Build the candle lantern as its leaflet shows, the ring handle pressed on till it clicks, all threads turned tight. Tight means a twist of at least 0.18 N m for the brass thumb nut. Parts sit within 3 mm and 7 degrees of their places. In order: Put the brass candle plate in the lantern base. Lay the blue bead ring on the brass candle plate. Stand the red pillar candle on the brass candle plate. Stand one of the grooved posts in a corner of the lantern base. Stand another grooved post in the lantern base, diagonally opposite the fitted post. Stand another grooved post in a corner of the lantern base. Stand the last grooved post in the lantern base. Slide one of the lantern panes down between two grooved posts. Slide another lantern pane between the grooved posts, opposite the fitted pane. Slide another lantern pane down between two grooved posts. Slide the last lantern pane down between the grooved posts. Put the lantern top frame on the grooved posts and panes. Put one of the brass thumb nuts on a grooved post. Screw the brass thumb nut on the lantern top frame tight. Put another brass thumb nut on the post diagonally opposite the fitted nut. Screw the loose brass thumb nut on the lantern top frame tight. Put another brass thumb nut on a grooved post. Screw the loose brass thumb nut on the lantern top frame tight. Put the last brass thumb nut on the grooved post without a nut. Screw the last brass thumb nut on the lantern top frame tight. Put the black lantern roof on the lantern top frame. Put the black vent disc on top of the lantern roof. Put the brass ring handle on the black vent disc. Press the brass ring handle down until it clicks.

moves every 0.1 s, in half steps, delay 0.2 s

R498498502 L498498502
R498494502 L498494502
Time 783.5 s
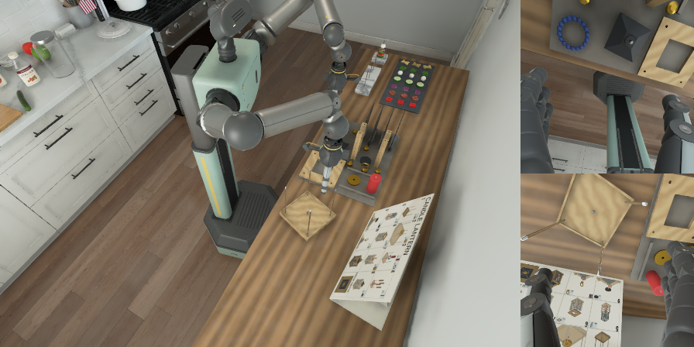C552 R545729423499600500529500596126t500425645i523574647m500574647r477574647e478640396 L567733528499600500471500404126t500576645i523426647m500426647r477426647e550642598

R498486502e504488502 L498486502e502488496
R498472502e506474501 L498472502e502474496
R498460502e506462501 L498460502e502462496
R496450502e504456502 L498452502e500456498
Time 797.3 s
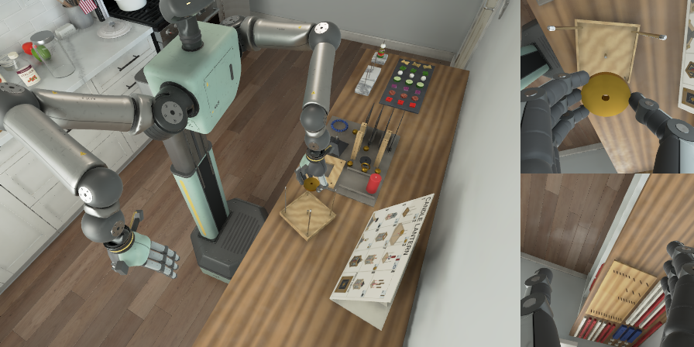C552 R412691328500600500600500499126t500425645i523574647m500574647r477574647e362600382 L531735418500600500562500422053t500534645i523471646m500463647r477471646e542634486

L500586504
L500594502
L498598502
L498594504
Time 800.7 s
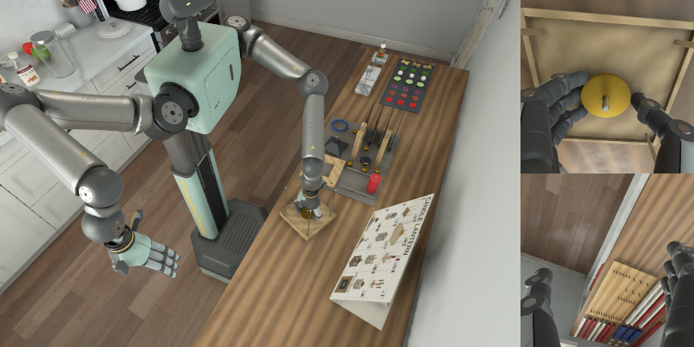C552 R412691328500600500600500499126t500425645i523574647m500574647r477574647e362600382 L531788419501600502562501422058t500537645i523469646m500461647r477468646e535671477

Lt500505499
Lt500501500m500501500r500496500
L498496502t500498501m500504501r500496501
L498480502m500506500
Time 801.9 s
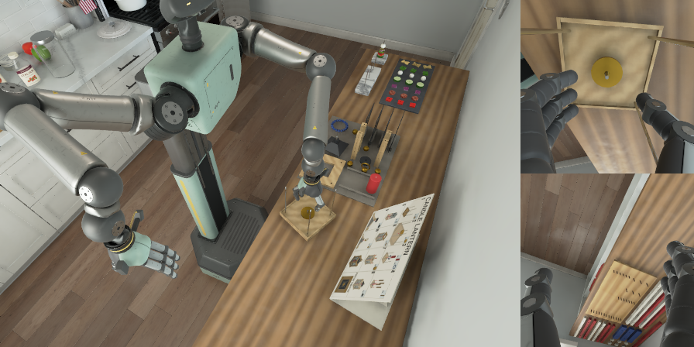C552 R412691328500600500600500499126t500425645i523574647m500574647r477574647e362600382 L531762419501600502562501422069t500544645i523459646m500457646r477458647e541654482

L500408504t500502500i500497500m500499500r500499500e503438508
L500410504t500505500i500494500m500495500r500495500e495420506
L499414506t500509500i500491500m500492500r500492500e493424507
L504434521t500511500i500489500m500489500r500489500e502446520
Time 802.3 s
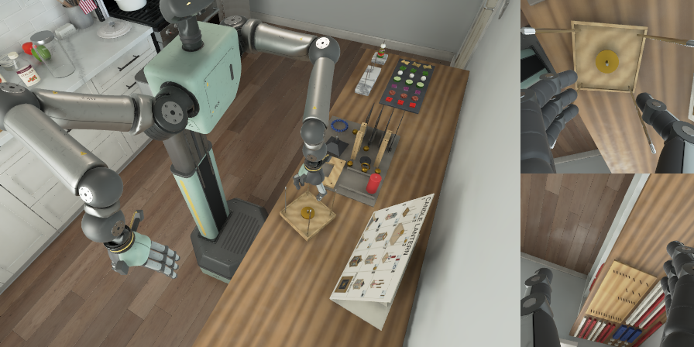C552 R412691328500600500600500499126t500425645i523574647m500574647r477574647e362600382 L531745419501600502562501422069t500544645i523458646m500457646r477457647e542645484

L514456540t500512500i500488500m500489500r500488500e516470538
L526488563500502502500t500511500i500489500m500490500r500489500e527490553
L535512584500504502500i500493500
L540526595500504500500
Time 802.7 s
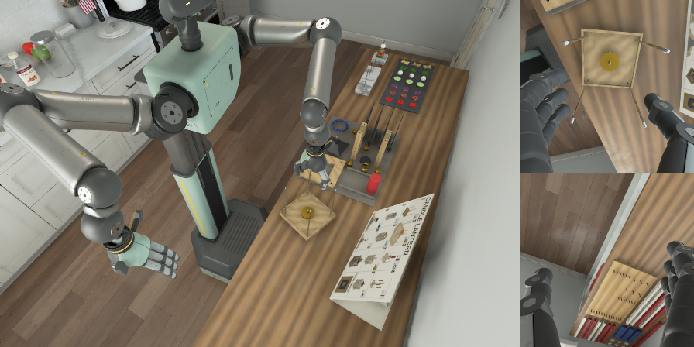C552 R412691328500600500600500499126t500425645i523574647m500574647r477574647e362600382 L534733426501600502562501421095t500557645i523443647m500444647r477444647e545632493

L540530599500504500500
L540532601500504500500m500499500
L538532599500504500500
L538532599500504500500
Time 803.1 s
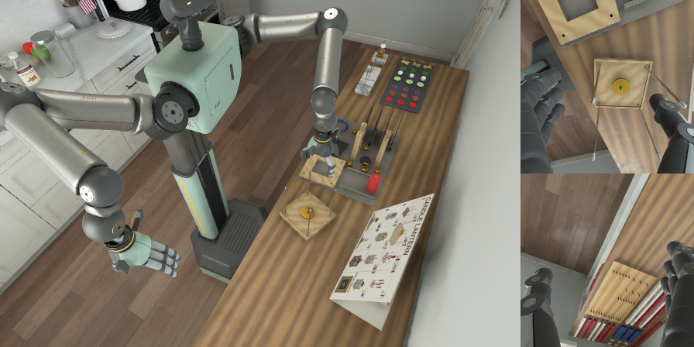C552 R412691328500600500600500499126t500425645i523574647m500574647r477574647e362600382 L543739447501600501559501420102t500560645i523440647m500441647r477440647e552634512

L540532601500504500500
L540532599500504500500
L540532599500504500500
L542532599500504500500
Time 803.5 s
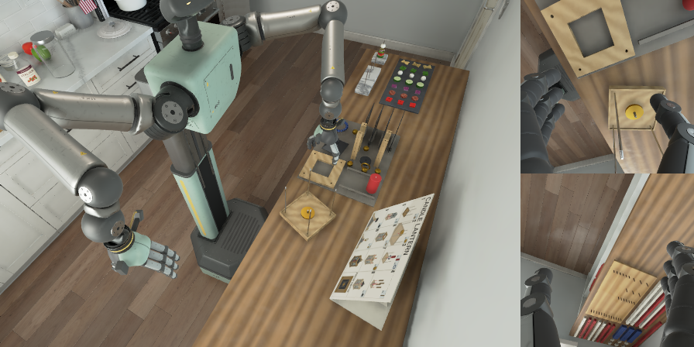C552 R412691328500600500600500499126t500425645i523574647m500574647r477574647e362600382 L550745465500600501557501418103t500561645i523440647m500440647r477440647e554637526

L542532601
L538530599500504500500
L538532599e483524585
L540532599498504500500e477538586
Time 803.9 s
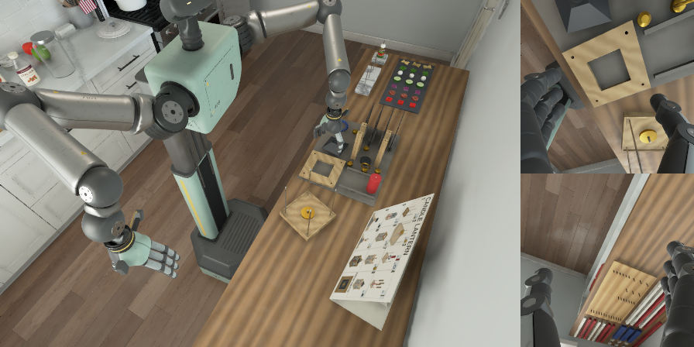C552 R412691328500600500600500499126t500425645i523574647m500574647r477574647e362600382 L559753486500600501555501417103t500561645i523440647m500440647r477440647e554641546

L542532601500504500500e473536580
L540532599500504500500e473524569
L538532597500504500500e471530563
L540530599500504498500
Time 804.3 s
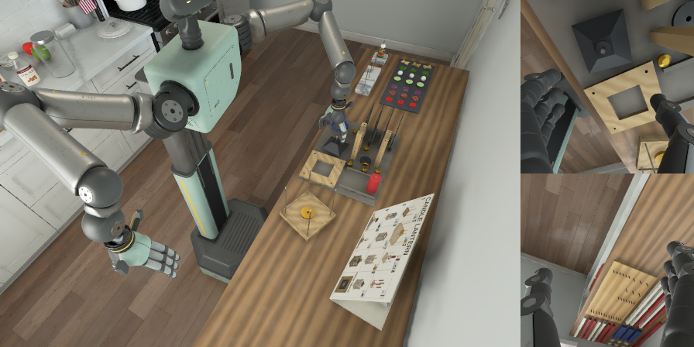C552 R412691328500600500600500499126t500425645i523574647m500574647r477574647e362600381 L568760507500600501552501415103t500561645i523440647m500440647r477440647e549647564

L540532599500504498500
L540530597
L538532597500504500500
L533528586e479518526
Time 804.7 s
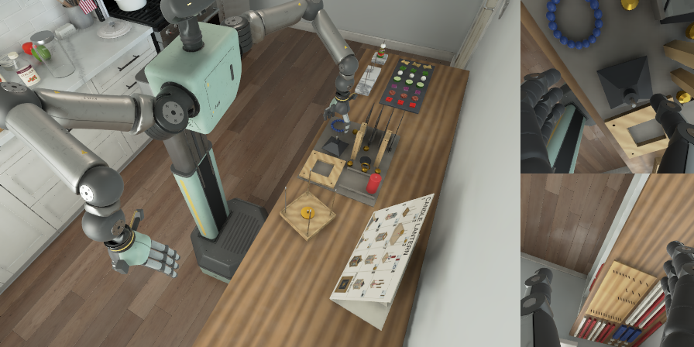C552 R412691328500600500600500499126t500425645i523574647m500574647r477574647e362601382 L578768531500600500550500413103t500561645i523440647m500440647r477440647e541653579

L530524576500502500500e482516520
L520516554500502500500
L513510534
L506502515
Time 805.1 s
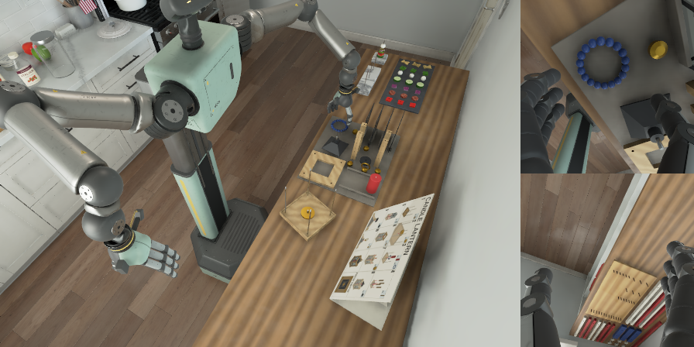C552 R412691329500600500600500499126t500425645i523574647m500574647r477574647e362600381 L584773546500600500548500412103t500561645i523440647m500440647r477440647e538656582

L501500506500500498500
hold
hold
hold
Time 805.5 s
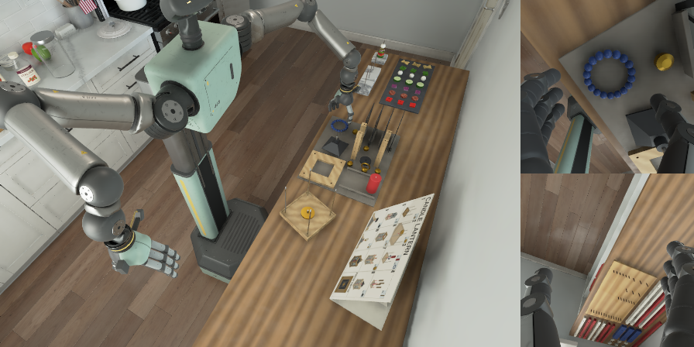C552 R412691328500600500600500499126t500425645i523574647m500574647r477574647e362600381 L585774549500600500547500412103t500561645i523440647m500440647r477440647e537656583

L498498500
L498498498
hold
L498498498
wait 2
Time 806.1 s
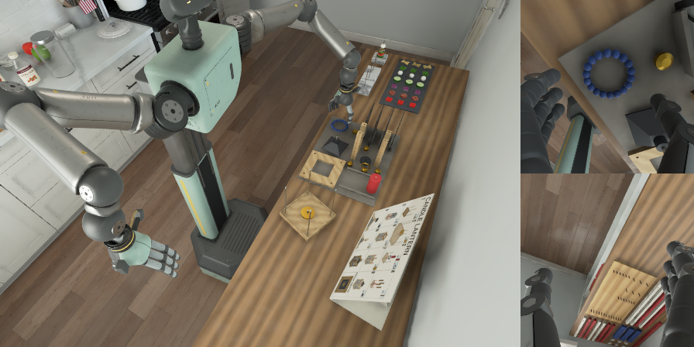C552 R412691328500600500600500499126t500425645i523574647m500574647r477574647e362600381 L585774548500600500547500412103t500561645i523440647m500440647r477440647e537656583

hold
L498512500
L500528500
L500542500
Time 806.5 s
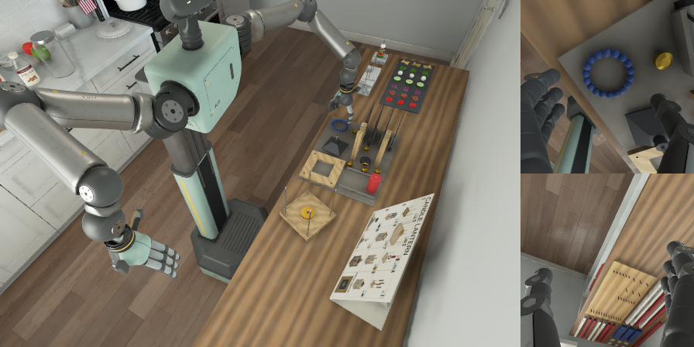C552 R412691329500600500600500499126t500425645i523574647m500574647r477574647e362600381 L585774548500600500547500412103t500561645i523440647m500440647r477440647e537656583

L500550498
L498552498
L498546500
L498536500500500500500
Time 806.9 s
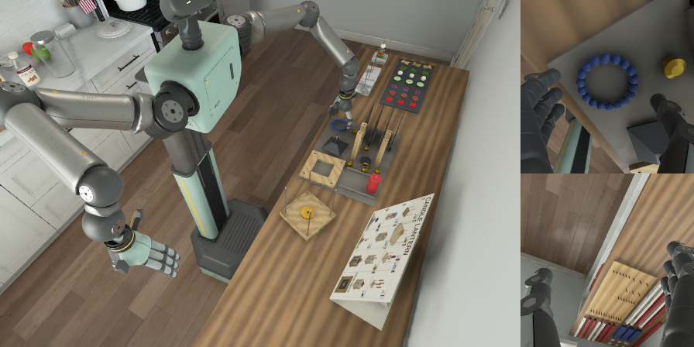C552 R412691328500600500600500499126t500425645i523574647m500574647r477574647e362600381 L585785548500600500547500412103t500561645i523440647m500440647r477440647e540662578

L498524500
L498510500
L498504502
hold
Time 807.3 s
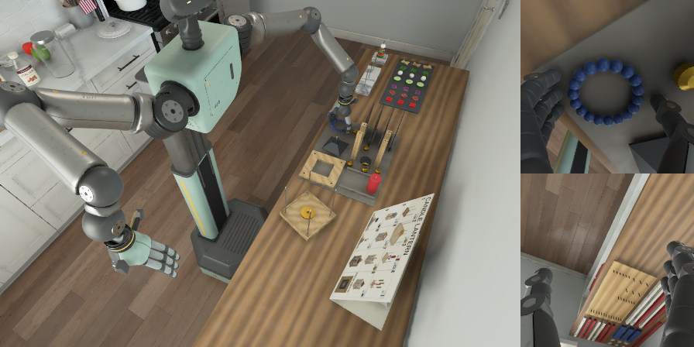C552 R412691328500600500600500499126t500425645i523574647m500574647r477574647e362600381 L585791547500600500548500412103t500561645i523440646m500440646r477440647e541665576

Lt500498500i500502500m500502500r500501500
Lt500495500i500506500m500506500r500505500
Lt500491500i500509500m500509500r500508500
Lt500488500i500512500m500512500r500499500
Li500514501m500514501r500499500
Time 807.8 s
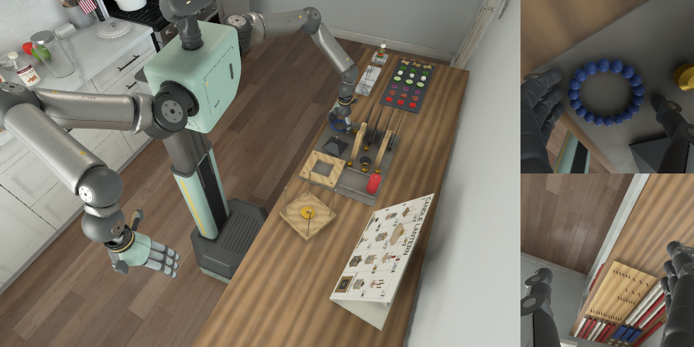C552 R412691328500600500600500499126t500425645i523574647m500574647r477574647e362600381 L585791548500600500548500412101t500561645i523442646m500441646r477440647e541665575

Lt500491500i500514501m500514501
Lt500497501i500506501m500502501r500501500
Lt500500501i500502501m500503501r500503501
Lt500494501i500503500m500506500r500506501
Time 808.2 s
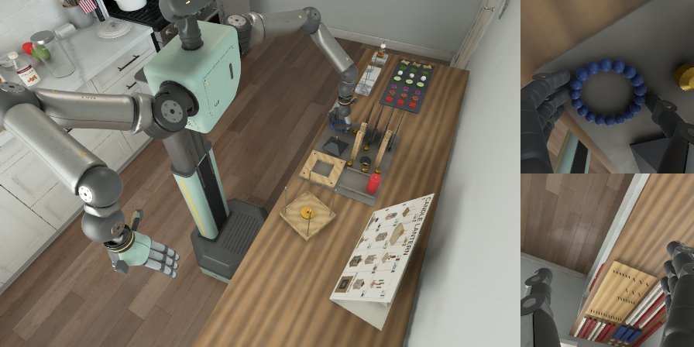C552 R412691328500600500600500499126t500425645i523574647m500574647r477574647e362600381 L585790548500600501548501412087t500554645i523451646m500449646r477440647e541665576

Lt500490501i500505500m500509500r500508501
L498504502
L498502502t500487500i500507500m500511500r500509500
L498500502t500487500m500512500
Li500506500m500513500
Lt500486500i500507500m500514500
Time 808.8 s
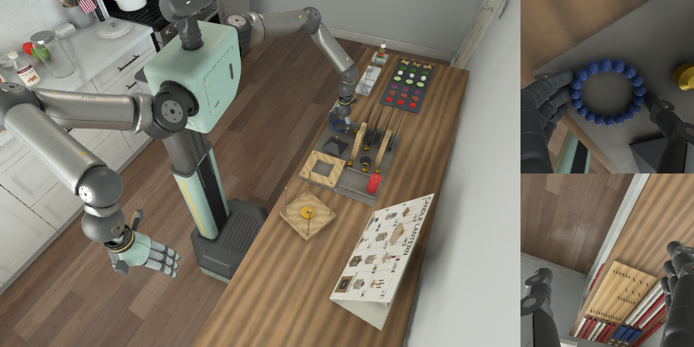C552 R412691328500600500600500499126t500425645i523574647m500574647r477574647e362600381 L585790548500600500548501412086t500553646i523453646m500449646r477444647e541665576

hold
hold
L498482500
L496462498
L493444489r500504501
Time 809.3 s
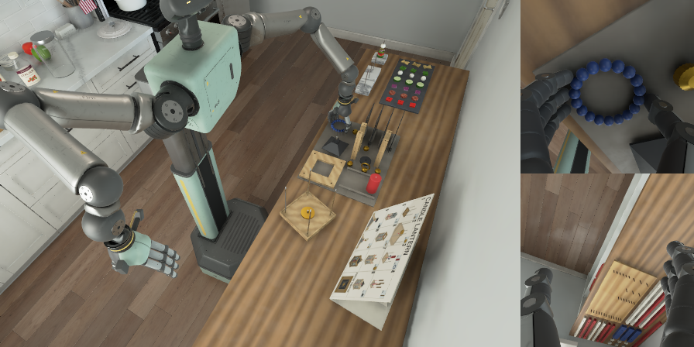C552 R412691328500600500600500499126t500425645i523574647m500574647r477574647e362600381 L585789548499600500547501412085t500552645i523454646m500449646r477450647e541664576

L488432479498498500500
L482430462500494500500
L474434445500492500500
L469444428500490500500e509478491
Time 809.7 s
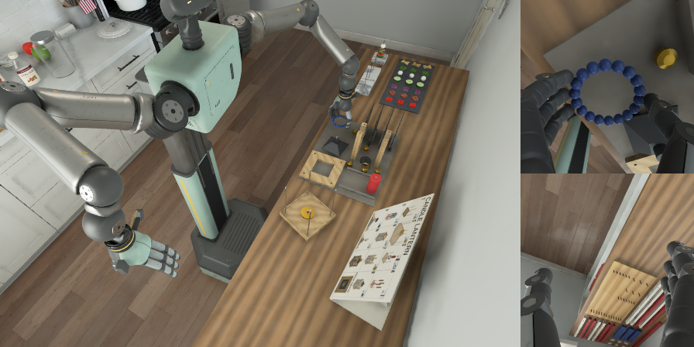C552 R412691329500600500600500499126t500425645i523574647m500574647r477574647e362600381 L584778544500600500549500413085t500552645i523454646m500449646r477453648e539659580

L464450420500490502500e516482480
L461454411500490502500e519484472
L461456411500488500500e524486464
L460458407500488500500e529488453
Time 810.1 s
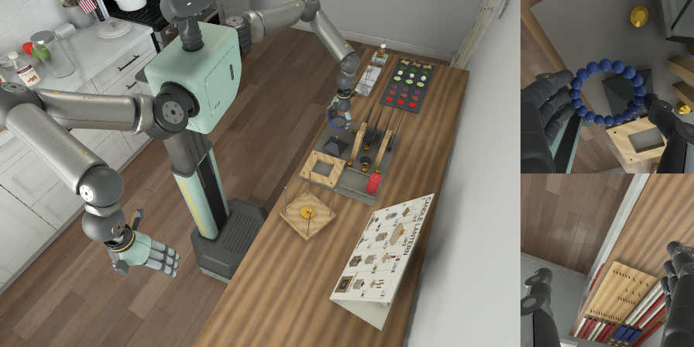C552 R412691328500600500600500499126t500425645i523574647m500574647r477574647e362601381 L577766528500600500555500416085t500552645i523454646m500449646r477453648e540655579

L459458411500488502500e527490453
L460456407500488502500e530488443
L459458411500488500500e530488443
L460456407500488500500e529486435
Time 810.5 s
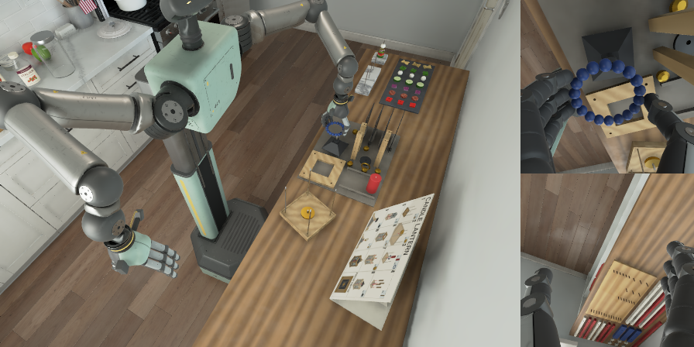C552 R412691328500600500600500499126t500425645i523574647m500574647r477574647e362600381 L569757508500600500562500422085t500552645i523454646m500449646r477453648e545652571

L459456409500488500500e526482426
L459458409500488500500e525464420
L459456409498488500500e519458416
L461456411498488500500e513456415
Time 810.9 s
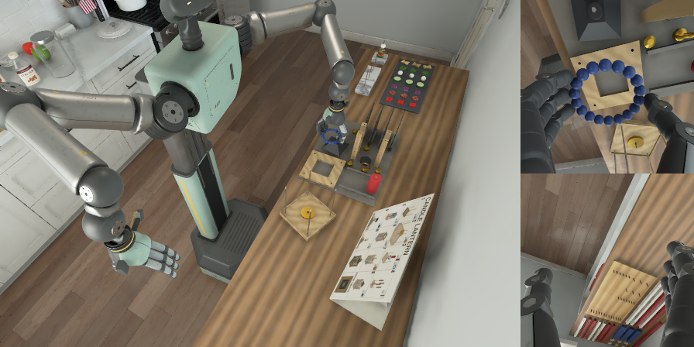C552 R412691328500600500600500499126t500425645i523574647m500574647r477574647e362600381 L560748488500600500569500428085t500552645i523454646m500449646r477453648e551649557

L459456411500488502500e508456408
L459456411500488502500e500448403
L461458411500488500500e496456409
L466462422500490500500e492472421
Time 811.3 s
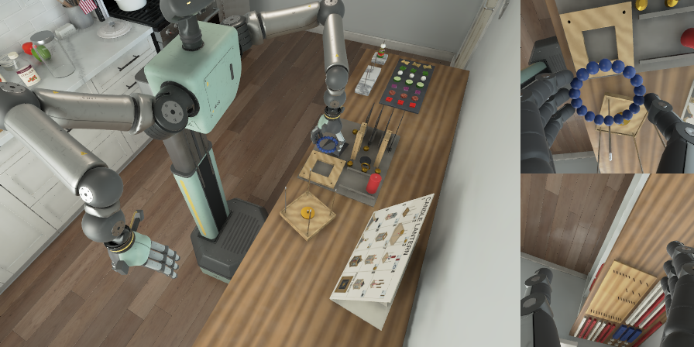C552 R412691328500600500600500499126t500425645i523574647m500574647r477574647e362600381 L552738468500600500575500434085t500552645i523454646m500449646r477453648e554639538

L471468435498492500500e489474434
L479476454498494500500e487468450
L485482472498496500500e489476467
L491490489
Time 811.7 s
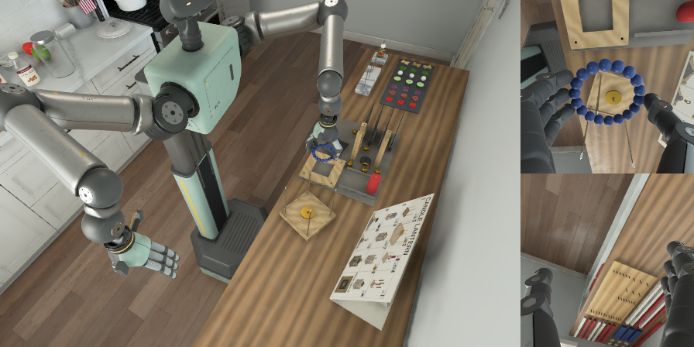C552 R412691328500600500600500499126t500425645i523574647m500574647r477574647e362600382 L545731452500600500580500440085t500552645i523454646m500449646r477453648e553631521

hold
hold
hold
hold
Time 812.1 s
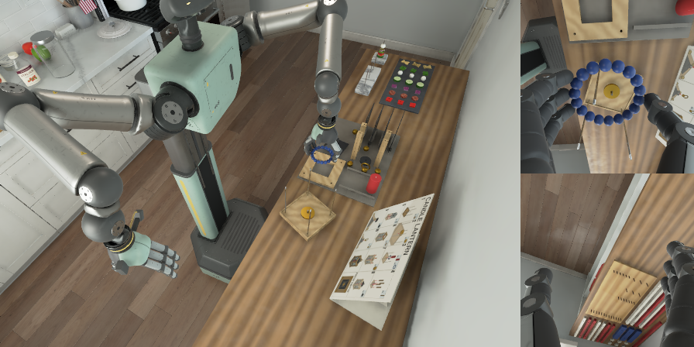C552 R412691328500600500600500499126t500425645i523574647m500574647r477574647e362600382 L544730449500600500580500441085t500552645i523454646m500449646r477453648e551628517

L500498502500498500500
B500499495
L498500504500500500500 B500499481
B500498463
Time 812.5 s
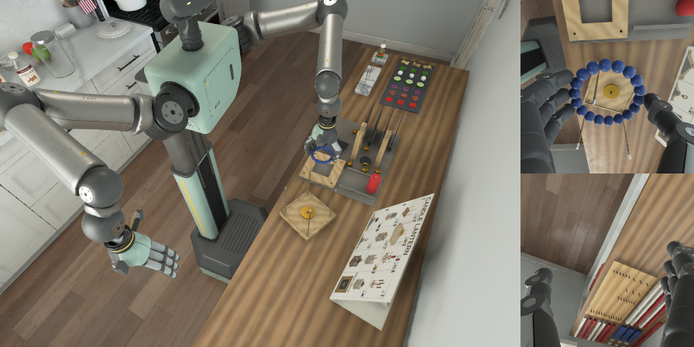C552 R412691328500600500600500499126t500425645i523574647m500574647r477574647e362600382 L544730449500600500581500441085t500552645i523454646m500449646r477453648e551628517

L496498502 B500498449
B500497441
B500497440
B501497448
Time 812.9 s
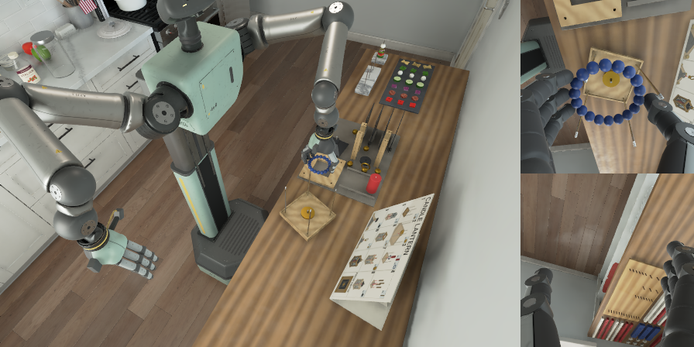C552 R390691331500600500599500485126t500425645i523574647m500574647r477574647e347600391 L537730432500600500572500430085t500552645i523454646m500449646r477453648e554628498

B501498463
B500499483
hold
hold
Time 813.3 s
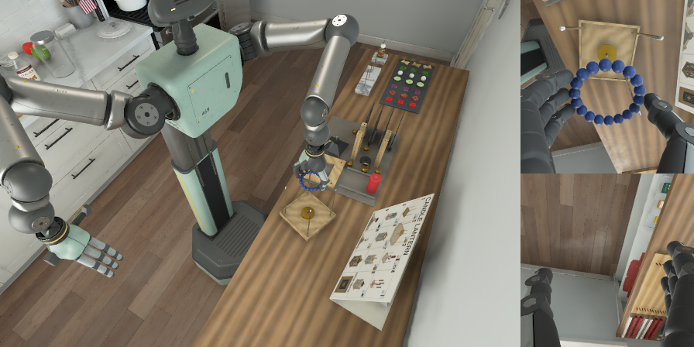C552 R372691335500600500596500474126t500425645i523574647m500574647r477574647e338600399 L530730418500600500563500423085t500552645i523454646m500449646r477453648e555628483

hold
hold
hold
hold
